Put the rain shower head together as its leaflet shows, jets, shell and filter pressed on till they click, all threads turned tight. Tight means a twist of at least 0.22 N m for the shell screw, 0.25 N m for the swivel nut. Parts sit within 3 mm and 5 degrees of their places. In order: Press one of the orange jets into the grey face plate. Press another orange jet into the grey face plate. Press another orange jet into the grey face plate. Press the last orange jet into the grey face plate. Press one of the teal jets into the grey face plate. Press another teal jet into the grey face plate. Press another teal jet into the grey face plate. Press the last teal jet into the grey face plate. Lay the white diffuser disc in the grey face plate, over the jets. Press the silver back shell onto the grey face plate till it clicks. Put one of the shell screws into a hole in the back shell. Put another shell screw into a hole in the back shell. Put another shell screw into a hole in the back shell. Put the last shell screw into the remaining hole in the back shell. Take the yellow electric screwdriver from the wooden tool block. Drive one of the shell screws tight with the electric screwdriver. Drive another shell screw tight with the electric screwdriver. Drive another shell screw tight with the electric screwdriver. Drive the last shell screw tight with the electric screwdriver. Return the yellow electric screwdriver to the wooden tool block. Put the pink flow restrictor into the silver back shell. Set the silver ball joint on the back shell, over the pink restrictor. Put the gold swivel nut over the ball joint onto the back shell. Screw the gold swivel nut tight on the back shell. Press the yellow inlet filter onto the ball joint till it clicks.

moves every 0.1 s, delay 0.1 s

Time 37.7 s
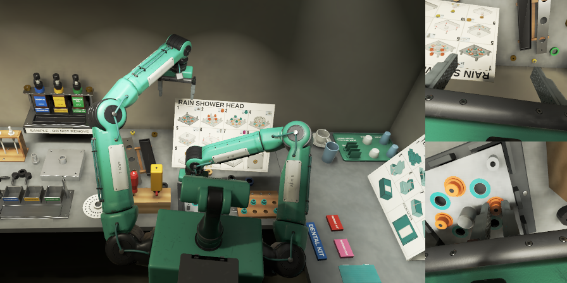C544 R513823507500600501400500505016e597730502 L490743564500600500400500504110e441709487

hold
hold
R501507499
R501501499
R501500499
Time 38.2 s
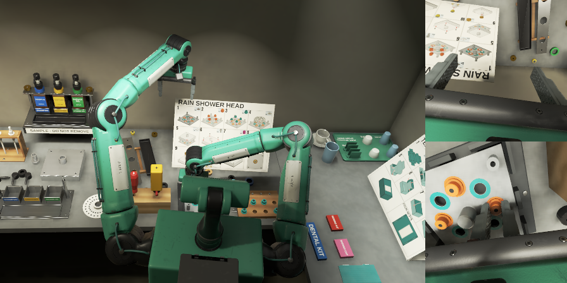C544 R513823507500600501400500505016e598730502 L490744564500600500400500504110e442710487

R501499499500500500510
R500499499500500500507
hold
hold
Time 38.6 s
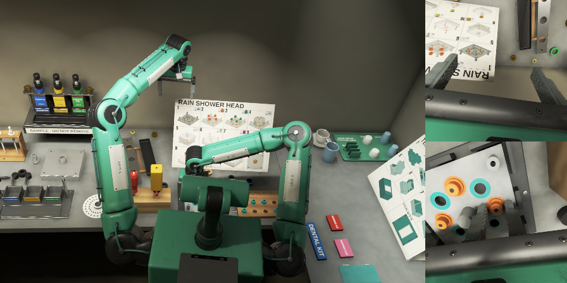C544 R513823507500600500400500505023e598730502 L490743564500600500400500504110e441709487

R501496499
R504483499
R508469497e514487490
R521466494e526484486
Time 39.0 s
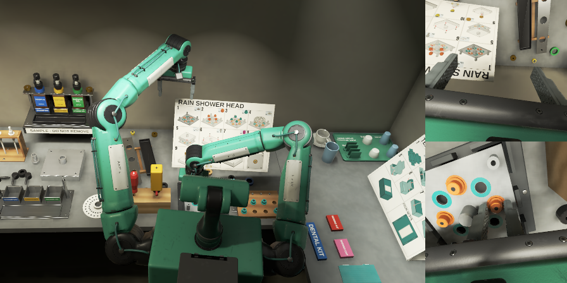C544 R514818507500600500400500505023e601727499 L490744564500600500400500504110e441709487

R534470491500500500506e538488485
R544479490e546493484
R548488489e549498483
R550494489e550502483
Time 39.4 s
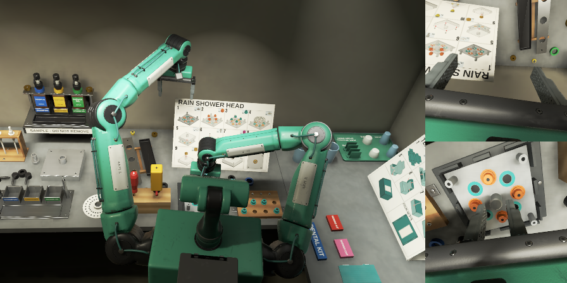C544 R528807503500600500400499505029e619723491 L490743564500600500400500504110e442710487

R550498489e550505481
R550502488e549509480
R549506488e548512479
R547512489e545516480
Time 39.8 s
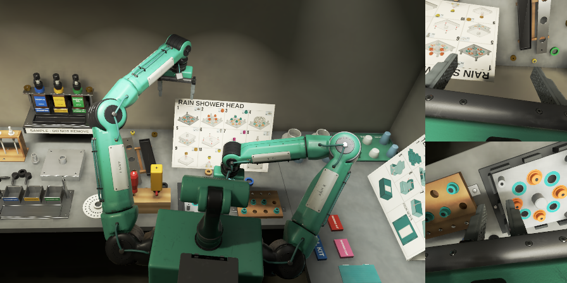C544 R550807498499600500400499505029e640726481 L490743564500600500400500504110e441709487

R542519490e539519483
R529523492
R515523495
R505515498
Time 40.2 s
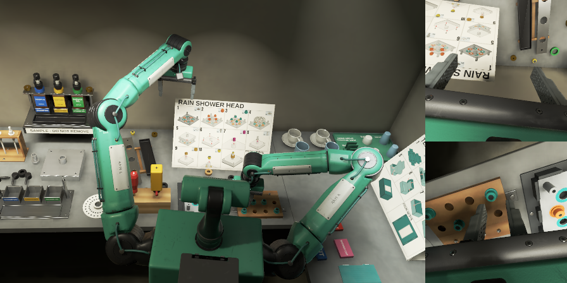C544 R565816493499600500400499505029e652733476 L491743564500600500400500504110e442710487

hold
hold
hold
hold
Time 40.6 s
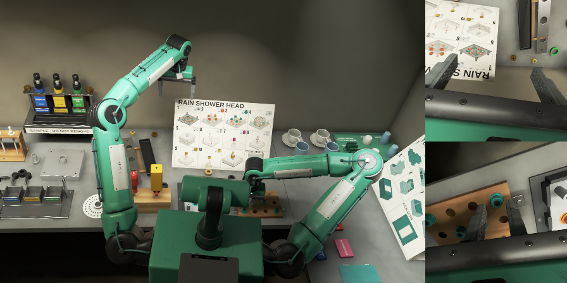C544 R566818493500600500400500505029e652734477 L490743564500600500400500504110e442709487

hold
hold
R499499499
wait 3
R499510499
R499519499
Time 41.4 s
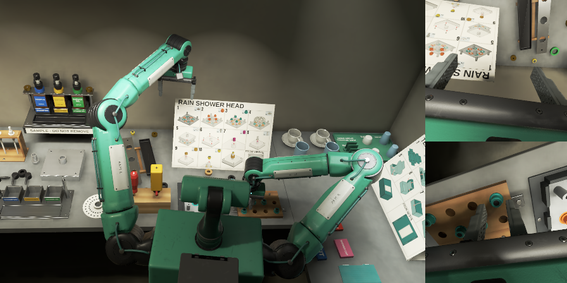C544 R565819493500600500400500505029e652735478 L490743564500600500400500504110e442709487

R500515500
R500506500e497500503
Re498498500
hold
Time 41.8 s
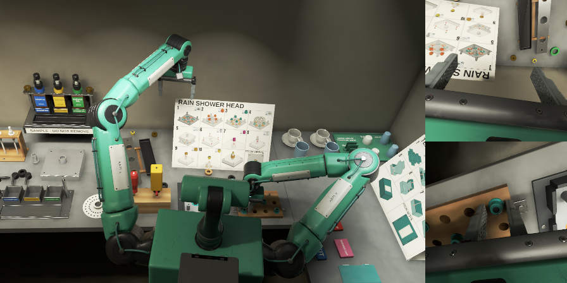C544 R565824494500600500400500505029e651735479 L490744564500600500400500504110e442709487

hold
R500499499500500500471
hold
hold
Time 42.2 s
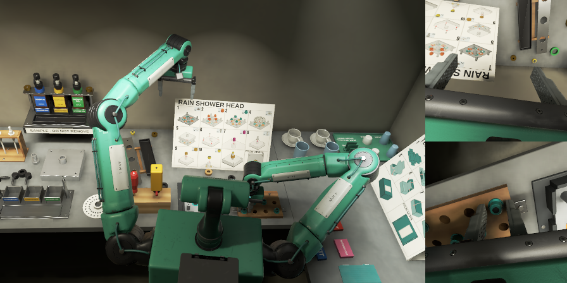C544 R565824494500600500400500505018e651736479 L490743564500600500400500504110e442710487

hold
R500496499
R500482499
R497467500501501500500
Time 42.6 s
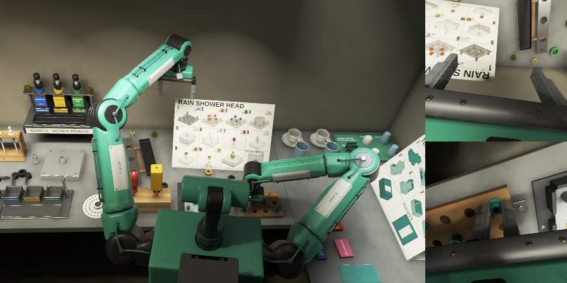C544 R565823493500600500400500505016e651735478 L490744564500600500400500504110e442710487

R484462502500505500500e487479496
R468467504500510500500
R455480507500513499500
R449493509500513500500e448483523
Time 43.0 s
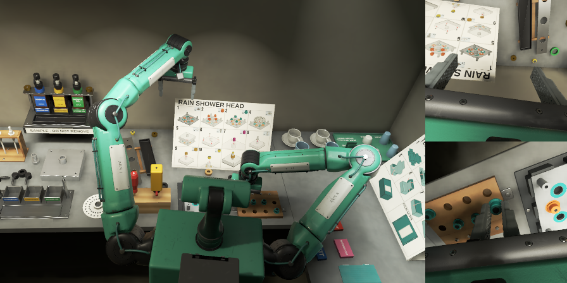C544 R557808495500600500401500515016e641725480 L490743564500600500400500504110e441709487

R448504509500513501500e445488524
R452512507500513501500e447494522
R466519504500511501500
R481523503501508501500
